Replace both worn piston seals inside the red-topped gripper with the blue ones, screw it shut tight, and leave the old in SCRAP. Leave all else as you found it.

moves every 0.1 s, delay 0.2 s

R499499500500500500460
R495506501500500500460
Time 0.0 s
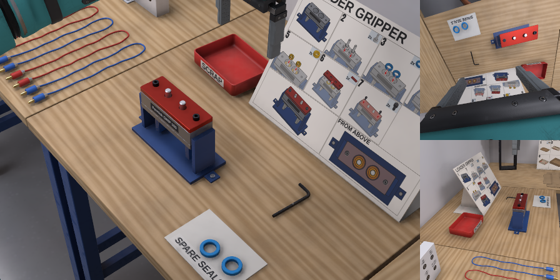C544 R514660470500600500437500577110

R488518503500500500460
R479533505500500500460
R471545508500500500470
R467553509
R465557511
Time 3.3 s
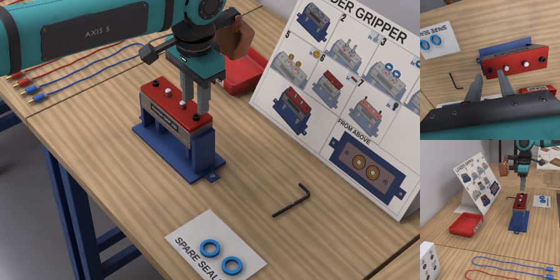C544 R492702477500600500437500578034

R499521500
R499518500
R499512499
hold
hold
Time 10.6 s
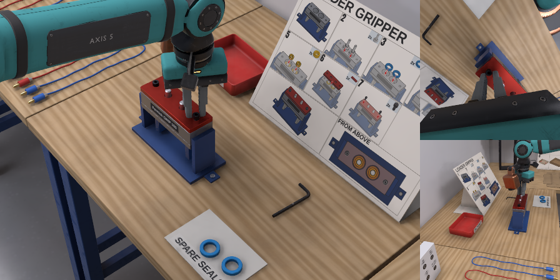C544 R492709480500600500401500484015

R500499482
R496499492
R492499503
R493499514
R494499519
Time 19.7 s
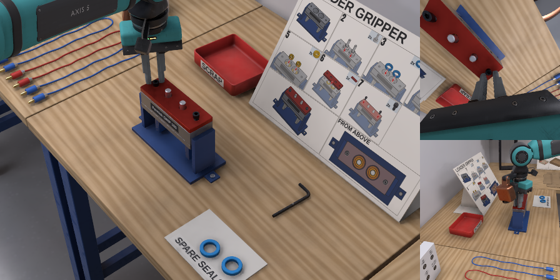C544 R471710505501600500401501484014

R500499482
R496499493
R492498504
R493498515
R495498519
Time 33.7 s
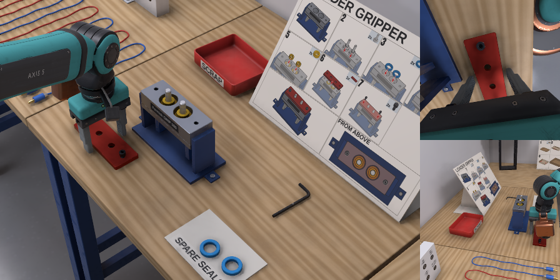C544 R445739493500600500422500437070

R511449500
R517445500
R523443500
R527444501
R535453501
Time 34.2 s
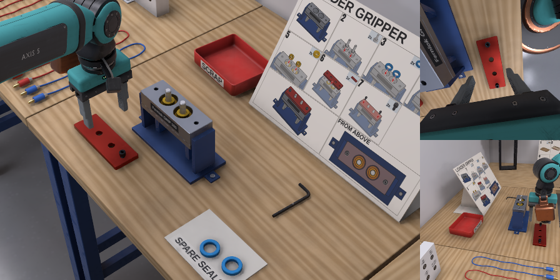C544 R449718493500600500422500437070

R545465501
R554482502
R557497502
R548513501
R534522500
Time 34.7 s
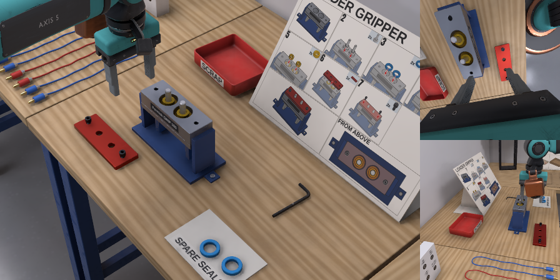C544 R464702494499600501422500437070

R518525499
R507522500
R501514499
hold
hold
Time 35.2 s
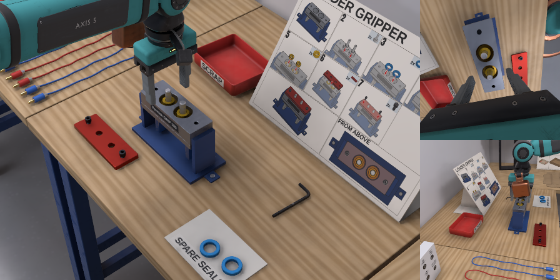C544 R478711494500600500422500437070

hold
R500499500500500500460
R500499500500500500460
R500499499500500500460
R499499499
R499499499500500500460
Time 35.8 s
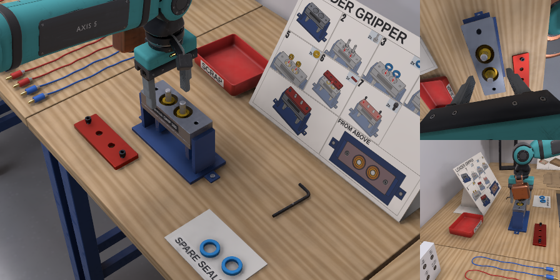C544 R478712494500600500422500437070

R499499499500500500460
R500499499500500500477
hold
hold
hold
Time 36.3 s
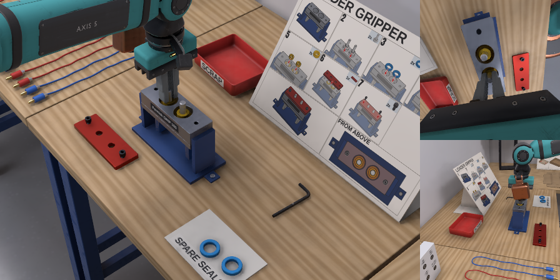C544 R478712494500600500422500437010

R499490500
R499481500
R499472499
R498470496
R494472485500498500500
R488477473500495500500
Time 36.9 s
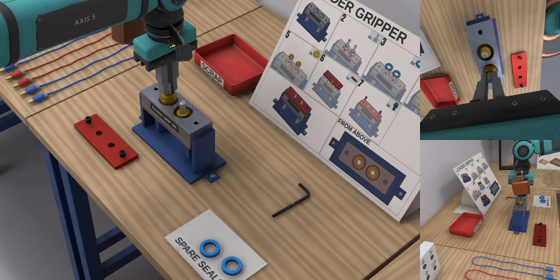C544 R478704494500600500422500437010

R481492458500492500500
R478509450500490500500
R479529451500490500500
R482543458500490500500
R485552466500490500500
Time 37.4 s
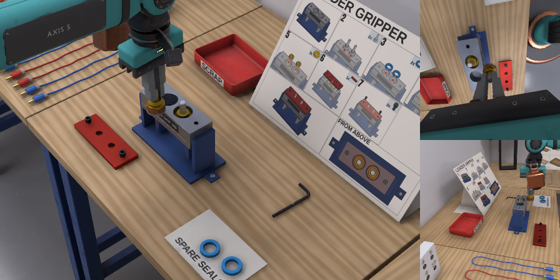C544 R472702480500600500429500430010

R486553470499490499500
R488546474500492499500
R490535480500494500500
R494520488500496500500
hold
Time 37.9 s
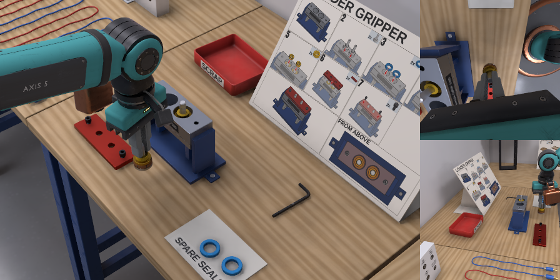C544 R466724465500600501440501420010

hold
hold
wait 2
R499506499
R499513499
R499516499
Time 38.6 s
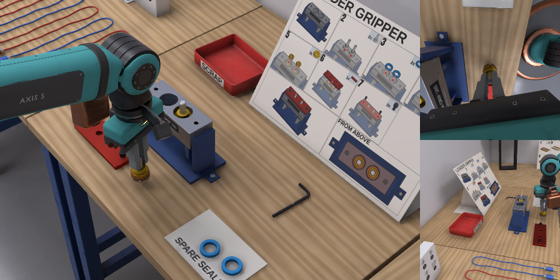C544 R465727464500600500442500419010

R499512499
R499506499
hold
hold
hold
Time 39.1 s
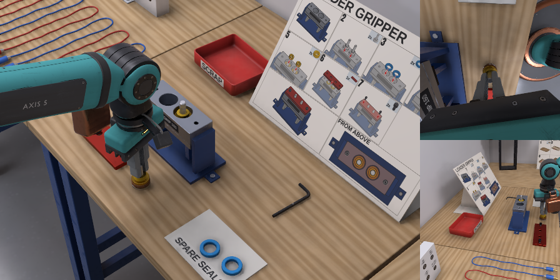C544 R465732464500600500442500419010

R500499500500500500538
hold
hold
hold
hold
hold
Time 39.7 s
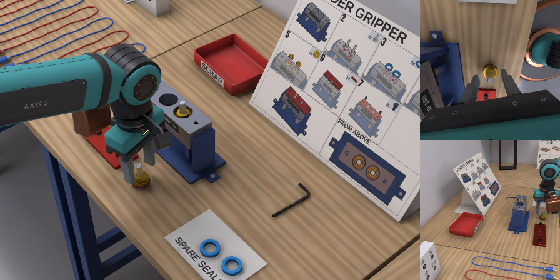C544 R465732464500600500442500419048

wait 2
R499506499
R499512499
R499517499
R499517499
R499511499
R499505499
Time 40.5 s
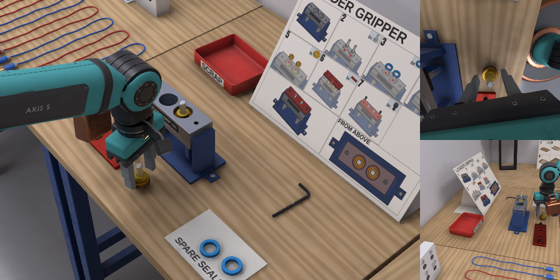C544 R465737464500600500442500419048

hold
hold
R500499500500500500460
R500499500500500500460
R499499500500500500460
R499499499500500500490
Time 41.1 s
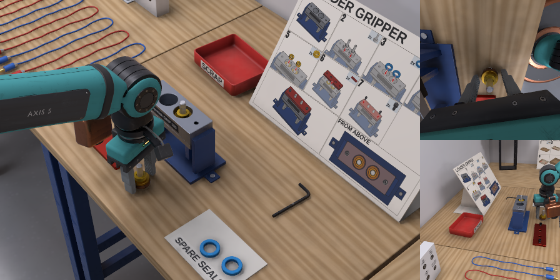C544 R465738464500600500442500419044

R499499499500500500490
R500499499500500500490
hold
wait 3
R499490500
R499481500
